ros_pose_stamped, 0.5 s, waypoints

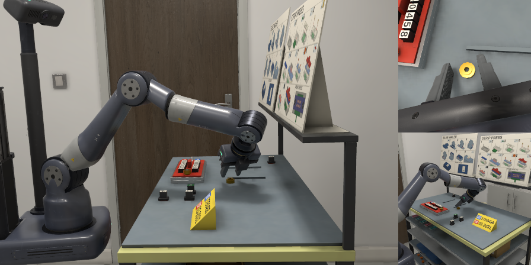R 569 -74 43, -13 69 -71, 98 19 0, 39. Base. Camera 351 -1225 342, 11 98 -15, 99 -11 -4
pose: {position: {x: 0.5686, y: -0.0739, z: 0.0431}, orientation: {x: -0.590, y: -0.711, z: -0.243, w: 0.295}}
gripper: {position: 0.0385}
base: {forward: 0.0000, left: 0.0000, turn_left: 0.000}

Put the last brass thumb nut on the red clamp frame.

pose: {position: {x: 0.5677, y: -0.0740, z: 0.0258}, orientation: {x: -0.595, y: -0.707, z: -0.247, w: 0.293}}
gripper: {position: 0.0155}
